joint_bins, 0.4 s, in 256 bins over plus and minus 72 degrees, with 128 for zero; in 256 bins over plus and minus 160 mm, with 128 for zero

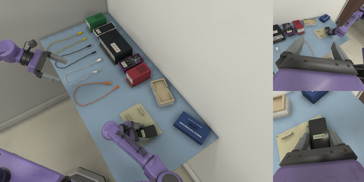R joints 77 65 80 130 -17 132 73, 453 -331 38, 43 -61 -67, -81 -59 1, 67. L joints 164 31 19 111 46 -49 102, 500 76 320, 22 -84 -50, -97 -26 1, 94. Torso joints 681. Base. Camera 108 -416 1023, 49 18 -85, 34 -94 0

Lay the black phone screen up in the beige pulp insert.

131 132 132 130 134 121 122 166 128 128 128 128 128 128 128 255 128 128 128 128
